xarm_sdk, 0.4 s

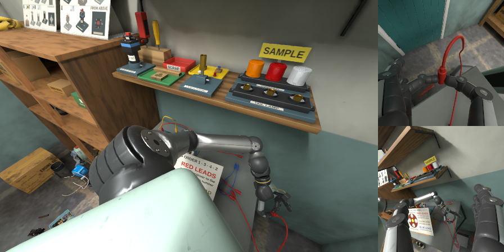R 408 -223 575, 51 86 -7, 80 -50 -34, 126, tips 0 -75 145, 23 74 147, 0 74 147, -23 74 147. L 484 44 136, -6 -68 -73, -100 4 5, 8, tips 0 15 129, 23 -78 145, 0 -11 131, -23 -77 145. Base. Head 61 43. Camera 94 71 811, 35 64 -68, 88 -48 0
right.set_servo_cartesian([407.8, -222.7, 575.4, -101.7, -69.6, -19.6])
right.set_gripper_position(850)
right.move_thumb(0.0, -75.3, 145.1)
right.move_index(23.0, 73.6, 146.7)
right.move_middle(0.0, 73.6, 146.7)
right.move_ring(-23.0, 73.6, 146.7)
left.set_servo_cartesian([484.0, 44.3, 136.2, 176.3, -42.9, -89.5])
left.set_gripper_position(56)
left.move_thumb(0.0, 14.7, 128.7)
left.move_index(23.0, -77.7, 144.9)
left.move_middle(0.0, -11.3, 130.9)
left.move_ring(-23.0, -77.3, 145.0)
base.move(0.0, 0.0, 0.0)
head.move(61.1, 43.1)

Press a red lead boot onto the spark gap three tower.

right.set_servo_cartesian([407.8, -222.8, 575.4, -101.5, -69.6, -19.7])
left.set_servo_cartesian([515.6, 70.0, 176.6, 157.1, -47.3, -56.3])
left.set_gripper_position(0)
left.move_thumb(0.0, 5.6, 123.5)
left.move_index(23.0, -77.4, 144.8)
left.move_middle(0.0, 1.4, 123.9)
left.move_ring(-23.0, -77.1, 145.4)
head.move(61.0, 43.1)
